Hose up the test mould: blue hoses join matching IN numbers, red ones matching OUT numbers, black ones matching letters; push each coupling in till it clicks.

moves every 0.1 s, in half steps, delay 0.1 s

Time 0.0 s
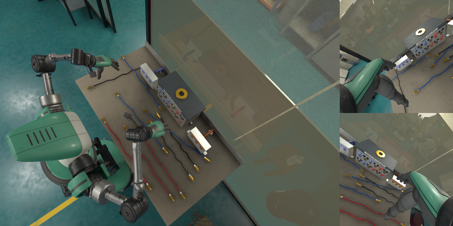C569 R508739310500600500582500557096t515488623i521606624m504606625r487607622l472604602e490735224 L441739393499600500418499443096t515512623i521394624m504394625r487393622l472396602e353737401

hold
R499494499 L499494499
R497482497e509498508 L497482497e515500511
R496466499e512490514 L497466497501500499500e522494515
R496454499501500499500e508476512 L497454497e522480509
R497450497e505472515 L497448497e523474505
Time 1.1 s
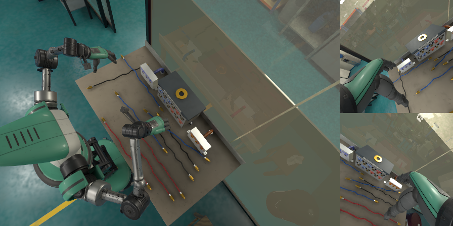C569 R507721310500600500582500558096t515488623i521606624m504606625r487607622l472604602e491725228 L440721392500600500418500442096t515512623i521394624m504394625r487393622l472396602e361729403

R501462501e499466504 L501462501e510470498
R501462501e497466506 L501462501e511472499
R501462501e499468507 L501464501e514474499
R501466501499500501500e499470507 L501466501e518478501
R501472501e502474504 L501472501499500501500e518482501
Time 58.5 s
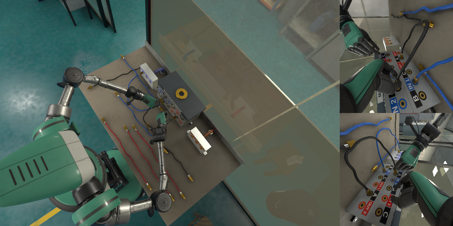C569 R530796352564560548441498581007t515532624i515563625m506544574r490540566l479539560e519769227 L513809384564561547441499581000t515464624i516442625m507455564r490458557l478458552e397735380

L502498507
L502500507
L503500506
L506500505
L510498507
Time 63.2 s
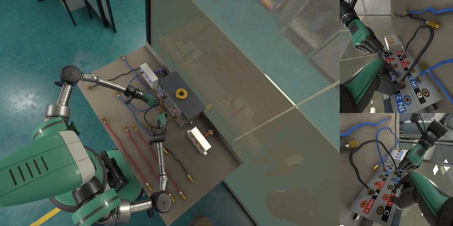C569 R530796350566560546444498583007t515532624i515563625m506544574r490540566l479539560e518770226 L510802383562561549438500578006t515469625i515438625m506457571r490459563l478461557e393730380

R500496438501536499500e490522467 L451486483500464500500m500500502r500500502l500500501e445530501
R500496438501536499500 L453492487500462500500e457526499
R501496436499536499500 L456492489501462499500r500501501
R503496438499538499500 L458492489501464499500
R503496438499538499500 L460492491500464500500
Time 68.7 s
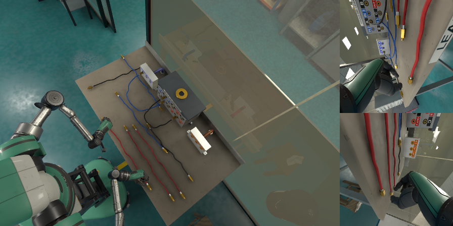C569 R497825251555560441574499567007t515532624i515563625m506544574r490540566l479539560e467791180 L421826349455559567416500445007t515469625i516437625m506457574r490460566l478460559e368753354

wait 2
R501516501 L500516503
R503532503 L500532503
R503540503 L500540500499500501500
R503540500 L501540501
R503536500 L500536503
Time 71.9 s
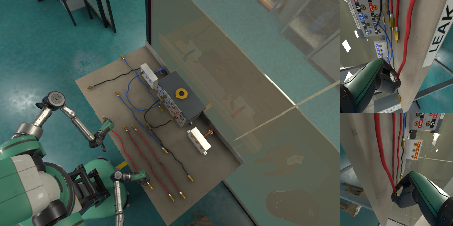C569 R500828252558560445570499571001t515535624i516557625m506544565r490542558l479541553e467791178 L424829350459560569413499450000t516462624i516441625m507456564r490459557l478459552e369755353

R516428530500472500500t501507498i501494498 L561428477501530501500t500493498i501509497r499498499
R519432533500470500500t501508498i501492498m500500499r500501499l500500499 L564432477501534501500t501491497i502511497
R521436533500468500500t501510497i501491497 L566436478500536500500t501490496i502512496m500500499
R523440531500466500500t501511497i502490497m500501498r500501498 L566440478500534500500t501489496i502513495
R523442531500466500500t501513496i502488496 L566442478500534500500t501487496i502515495e507462501
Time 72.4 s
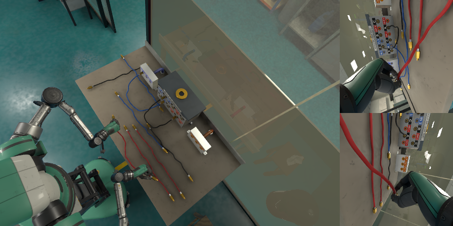C569 R505809261571560463547499588000t515536624i516557625m506544564r490542557l478541552e473783175 L442811344482559579402498478000t515462624i516441625m507455563r490457556l478458551e370745355

R523444531501468501500i502487495l500501499 L567444480500536500500e506462500
R521448530501468501500t501514495 L563448481499534499500e500468500
R518460525500474500500 L552458485499528499500t501486495
R512470516500482500500 L536470490500520500500
R506484508500490500500 L518484495500510500500
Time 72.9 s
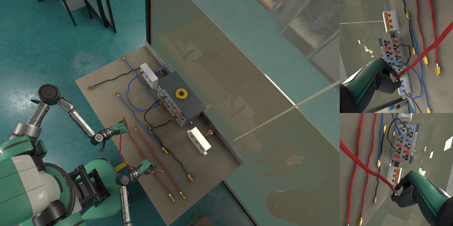C569 R511797269578560482523499597000t515536624i516557625m506545563r490543556l478542551e478774171 L458798339504559581400499506000t515462624i516442626m507455563r490457556l478458551e372737354

hold
hold
R500500500501500501500
hold
hold
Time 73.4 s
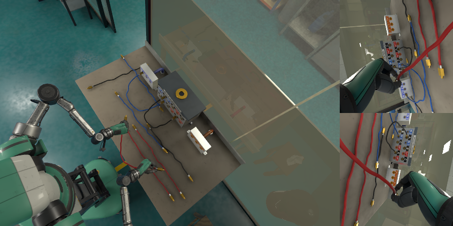C569 R511795270579560486518498598000t515536624i516557625m506545563r490543556l478542551e478773170 L460796339507559580401499510000t515462624i516442626m507455563r490457556l478458551e372736354

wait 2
B503500500
B510500500
B519500500
B527501500
B533501500
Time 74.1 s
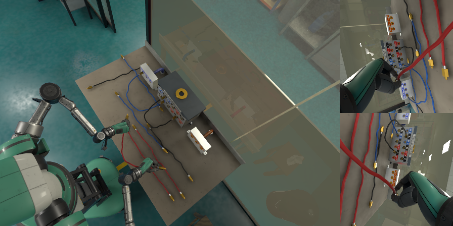C569 R515795273579560487518498598000t515536624i516557625m506545563r490543556l478542551e482772172 L464796341507559580401499510000t515462624i516442626m507455563r490457556l478458551e375736357

B535500501
L501500501 B535500501
B532501500
B527501500
B520500500
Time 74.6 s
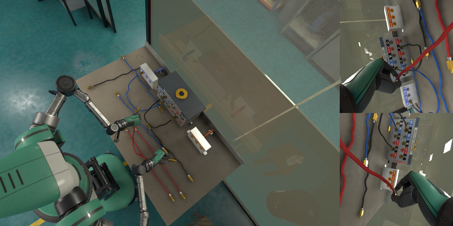C569 R531795285579560486518499598000t515536624i516557625m506545563r490543556l478542551e496773183 L480796353507559580401498510000t515462624i516442626m507455563r490457556l478458551e390736368

B512500500
hold
hold
hold
hold
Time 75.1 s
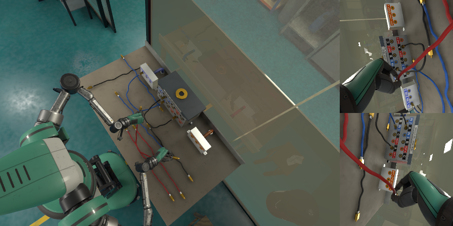C569 R534795287579560486518499598000t515536624i516557625m506545563r490543556l478542551e501773187 L483796356507559580400498510000t515462624i516442626m507455563r490457556l478458551e394736371

hold
hold
hold
hold
hold
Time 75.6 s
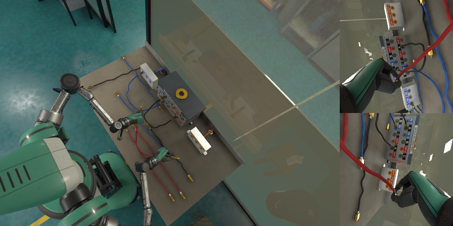C569 R534795287579560486518499598000t515536624i516557625m506545563r490543556l478542551e501773187 L483796356507559580400498510000t515462624i516442626m507455563r490457556l478458551e394736371

hold
hold
R499502501500494500500 L505502491500506500500
R496504502500486500500 L510504480500514500500
R490506502500478500500 L520508466500524500500
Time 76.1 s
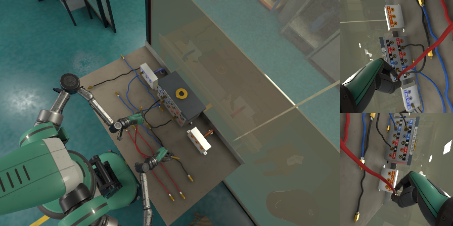C569 R534796288579560489515499599000t515536624i516557625m506545563r490543556l478542551e501772186 L484797354510559580401499513000t515462624i516442626m507455563r490457556l478458551e394736371

R489508503500470500500 L528510455500534500500
R490510505500464500500 L532510450500538500500
R492510506500464500500 L533510452500538500500e507498498
R493508507500464500500 L535508456500538500500e507496498
R496506510501464501500 L536504457499538499500e508494497
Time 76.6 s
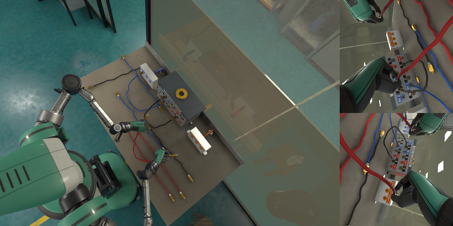C569 R531798290579560512486499599000t515536624i516557625m506545563r490543556l478542551e500767177 L492799342534559573410498543000t515462624i516442626m507455563r490457556l478458551e396736371

R499504513501464501500 L539504457499538499500
R502502515500464500500 L543502461500538500500
R508502518500464500500 L549500466500536500500
R518506525500466500500 L557500473499536499500
R539522538500470500500 L566508493499532499500
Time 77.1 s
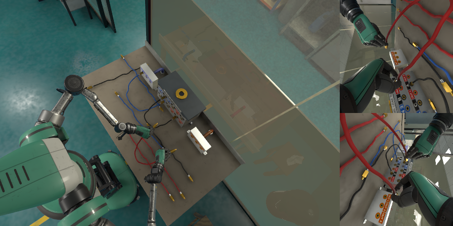C569 R532799295571560538454499589000t515536624i516557625m506545563r490543556l478542551e500760173 L505800330557559557430499571000t515462624i516442626m507455563r490457556l478458551e400735369

R553538551501476501500 L573518512500524500500
R564550555 L572524531499514501500
R568556553500496500500 L566528544
R566558552 L560528547
R563556552 L556528545
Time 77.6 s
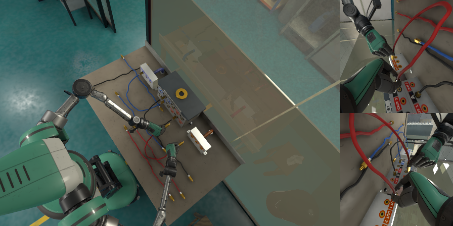C569 R548811309565559547443498582000t515536624i516557625m506545563r490543556l478542551e507760188 L524806336565560547442499581000t515462624i516442626m507455563r490457556l478458551e410737365

R553548543 L549522539
R537538531 L537518528
R519522517500498500500 L521508516
R507510507 L507502507
hold
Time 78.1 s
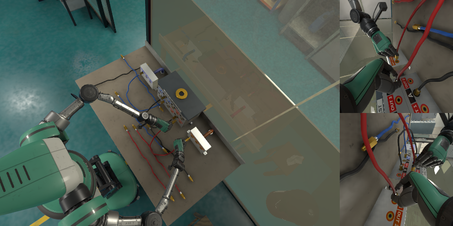C569 R560821317565559547442498581000t515536624i516557625m506545563r490543556l478542551e507769204 L535811343565560547442499581000t515462624i516442626m507455563r490457556l478458551e418741360

hold
hold
L500500500
hold
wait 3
R505498507499502501500
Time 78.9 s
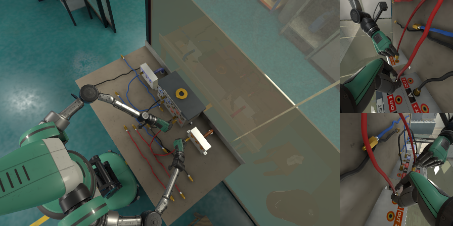C569 R560821317565559547442498581000t515536624i516557625m506545563r490543556l478542551e507770205 L535811343565560547442499581000t515462624i516442626m507455563r490457556l478458551e418741360

R509498514497504503500
R508498512497504503500
R507498507
R504498504
R506500500
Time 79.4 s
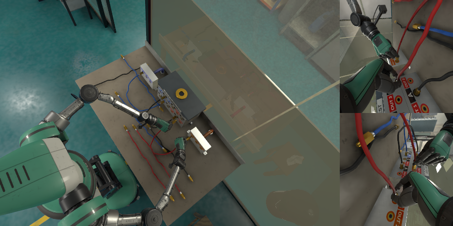C569 R562821320565561545444499583000t515536624i516557625m506545563r490543556l478542551e507769208 L535811343565560547442499581000t515462624i516442626m507455563r490457556l478458551e418741360

R507502498
R506500500
R507498504
R509498508
R512498508
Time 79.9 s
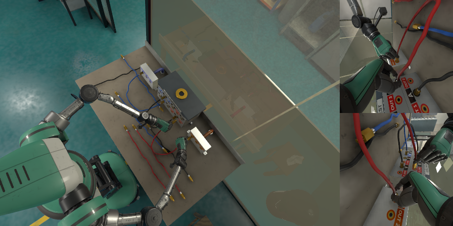C569 R564821320565561545444499583000t515536624i516557625m506545563r490543556l478542551e507770210 L535811343565560547442499581000t515462624i516442626m507455563r490457556l478458551e418741360

R516498506
R524496509
R533496508
R540494509
R542496511
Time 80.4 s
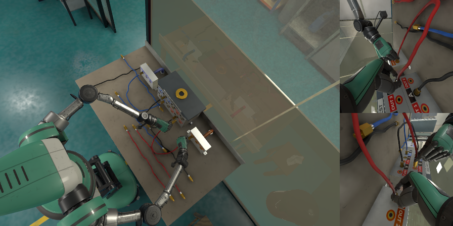C569 R566821321564562545443499582000t516536624i516556625m506545563r490543556l478542551e506771214 L534811343565559547442499581000t515462624i516442626m507455563r490457556l478458551e418741360

R541496508 L506504503500500500500
R540496507 L507506504
R527498503
R511500499e506492487
R497500497e508490480
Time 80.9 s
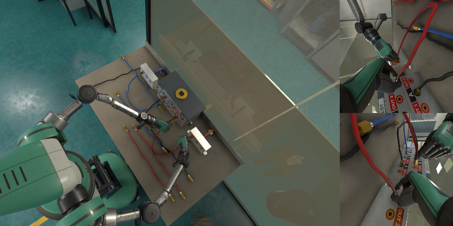C569 R566821322563562546442498582000t516536624i517556624m506545563r490543556l478542551e506771215 L534810343565559548441499581000t515462624i516442626m507455563r490457556l478458551e418742360

R486500495e506492478
R486500495e502496486
Re501498493
hold
hold
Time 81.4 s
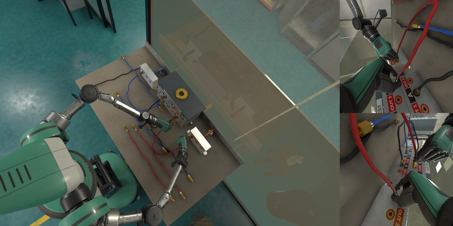C569 R565821321565561545444498583000t514536624i516557625m506545563r490543556l478542551e507769211 L535811344565559547442499581000t515462624i516442626m507455563r490457556l478458551e418742360

hold
Rt503513496
Rt502509497i501491497m500500502r500499502l501499502
R491500495t502502499i500499499m500499504r500499503l500499503
Rt502496500i500505500m500499509r500498508l501498507
Rt502496501i499505501m500499505r500499505l500499504
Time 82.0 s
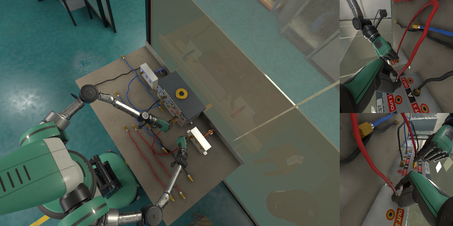C569 R565821321565561545444498583001t514535624i516558625m506544566r490542558l478541553e507769211 L535811344565559547442499581000t515462624i516442626m507455563r490457556l478458551e418742360

Rt501496501i499505501m500500503
R501498499i499502500m500500502r500500502l500500502
R499490499t500499500
R493478496t500501500m500500502r500500502
R475456488t500501500m500500502r500500502 L496498502
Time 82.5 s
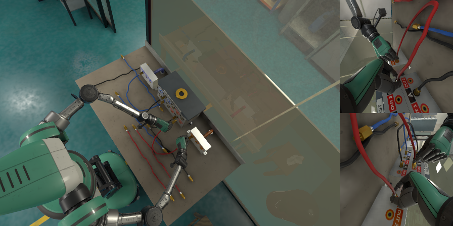C569 R564820320565561545444499583007t515531625i515563625m507544572r490541564l478540558e507769210 L535811344565559547442499581000t515462624i516442626m507455563r490457556l478458551e418742360

R458440484 L488498508
R444452508501498499500m500500502l501499501e514454475 L464498527
R437474540 L441500544500498500500
R436492561501498499500 L432508560
R444500565503498497500 L441522562499498499500
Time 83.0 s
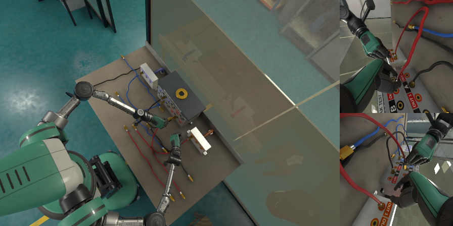C569 R551810324565560546443498582007t515532625i515563625m507544574r490541566l479539559e511759205 L526811350565559548441499581000t515462624i516442626m507455563r490457556l478458551e411742365

R462502544 L476546554t501488496i502513495
R487504518i500499500 L510564539t500493498i501509497
R499506501 L525562523t500494498i501507498m500500501
R501504499 L522548515t500492498i501509498
L512528508t501491497i502510497
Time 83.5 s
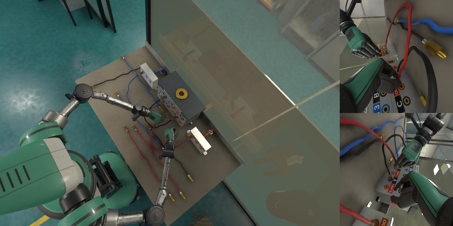C569 R544811332565559547442498582006t515532625i515562625m507544574r490541566l479539560e510762211 L524825362565559548440500580000t515463624i516441626m507455563r490457556l478458551e405753366

L503512503t501492498i502509497
Lt500493498i501508497
L500500500m500500501r500500501l501500501
hold
Lr500501501
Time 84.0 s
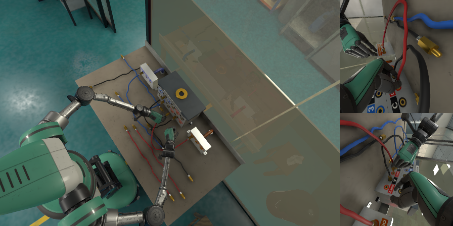C569 R544811332565559548442498582006t515532625i515562625m507544574r490541566l479539560e510762211 L525827363565559548440500580000t515463624i516441626m507455564r490457557l478458552e407756364

L500498500
hold
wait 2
L510500504499498501500
L517498508
L516498506499498501500
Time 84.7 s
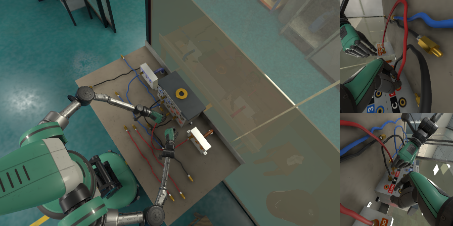C569 R544811332565559548442498582006t515532625i515562625m507544574r490541566l479539560e510762211 L526828363564559548440500580000t515463624i516441626m507455564r490458558l479458552e408756364

L509500505
L503500506
L502498507
L502500507
L502500507
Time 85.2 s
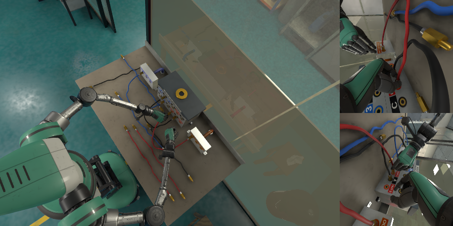C569 R544811332565559548442498582006t515532625i515562625m507544574r490541566l479539560e510762211 L528828365563560549439500579000t515463624i516441626m507455564r490458558l479458552e411755362

L506500505
L510498507
R500500500 L510496512t500492498i501509498m500500501l500501500
L512498516t500491497i502510497m499500500
L514498526t500489496i502512496m500500499r500499499l500500499
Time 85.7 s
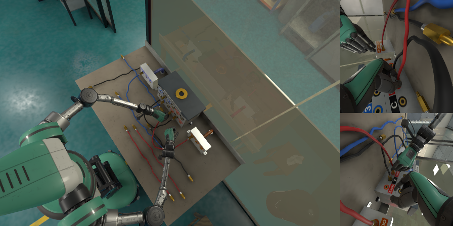C569 R544811332565559548442498582006t515532625i515562625m507544574r490541566l479539560e510762211 L530828366564560548439500580000t516463624i516441626m507456564r490458558l479459552e413755361

R501502501 L514500532t500488496i502513496
L515496540t500486495i502514495r500499499
L518494546t500485495i502515494
L521494546m500499499r500500499
hold
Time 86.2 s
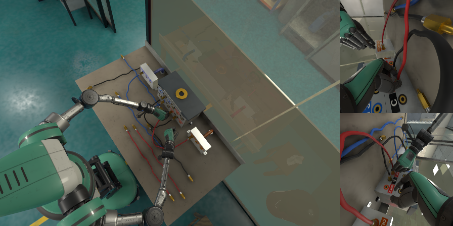C569 R543810331565559548442498582006t515532625i515562625m507544574r490541566l479539560e510762211 L531828368564561546441501581000t517462624i517443625m507456564r490457557l478459551e415756360

L508498527i501515495
L503498511
L497500497
L492500488
L492498488
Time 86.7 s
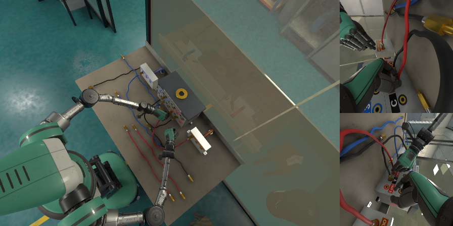C569 R544811332565559548442498582006t515532625i515562625m507544574r490541566l479539560e510762211 L531828368564561548440500580000t516461624i517441626m507455563r490457556l478459551e414755361

L494498489
hold
hold
L493498493
R499496499 Lt502491497i502512496m500500502r500501502l500500501
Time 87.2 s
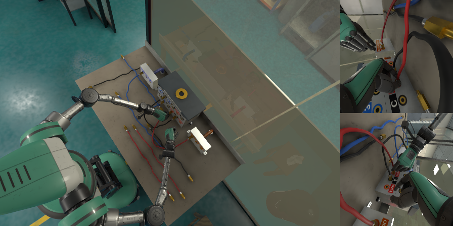C569 R544811332565559548442498582006t515532625i515562625m507544574r490541566l479539560e510762211 L531828367563560549439500579000t514462624i516441626m507455563r490457556l478459551e413756361

R497486497 L491490492t501500499i500503498m499502507r500501504l501503503
R497474497 L488478489t501506500i499497499m499501507r500501506l501502505
R497458497 L481446483t501506500m500501508r500501504
R496448499 L473420479i499496500m500500505l500500503
R493454499500502500500 L468410482500496500500r500500502
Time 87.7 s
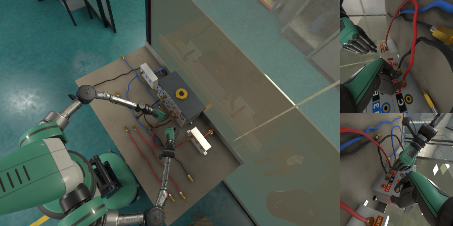C569 R544805332565559548442498582006t515532625i515562625m507544574r490541566l479539560e510760210 L528820365564560549439500579005t515467624i515439625m506456572r490459562l479461556e411751364

R494468497500506500500 L461416486499492501500m500500502r500500502l500500502
R487480496500516500500 L453432498499482501500i500501500r500500502e460426515
R478484494499526499500 L447450511500472500500i500501500r500500502l500500502
R474486493500530500500 L444464520500466500500
R477488493500532500500 L446476524500464500500
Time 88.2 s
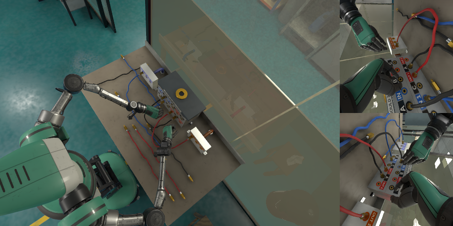C569 R540797331571559538454499589006t515532625i515562625m507544574r490541566l479539560e510762209 L515802365555560558427500569007t515469624i515438625m507456574r490459565l478461559e400732369

R477490493501532499500 L450482525500466500500r500501501
R476492494501530499500 L452486526500466500500l501500500
R477494493500530500500 L453488528501464501500e480490504
R477492493499532499500 L455490526501466501500e486492504
R476492494499530499500 L455492526500466500500e483496504
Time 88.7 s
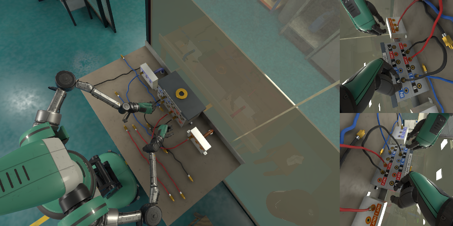C569 R535795328579559516481498598006t515532625i515562625m507544574r490541566l479539560e506770212 L501797373533560573409500541007t515469624i515438625m507456574r490460566l479461559e391729371

R477496495500528500500 L456496528500466500500e486500504
R483494495501524499500 L466492523500472500500e492498503
R487498496499518499500 L477496514500482500500e496494499
R493498499 L489498506e501496499
R499498499500502500500 L497500503501496501500e503500500
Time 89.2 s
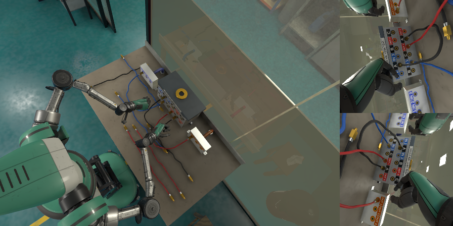C569 R530794326581559499503499600006t515532625i515562625m507544574r490541566l479539560e504774219 L491796379515560578402501519007t515469624i515438625m507456574r490460566l479461559e388729372

L500500500
L501498499500500500500
R500500500
B500495500
B501486500
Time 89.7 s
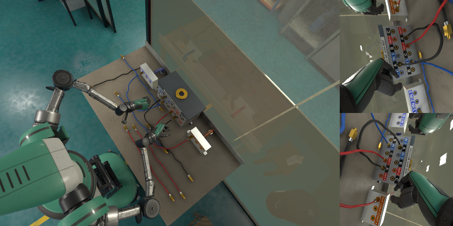C569 R530794326581559499503498600006t515532625i515562625m507544574r490541566l479539560e504774220 L491796379514560579402500518007t515469624i515438625m507456574r490460566l479461559e388729372

B501475500
B501465500
B502457500
L504498493 B502450500
B502445500
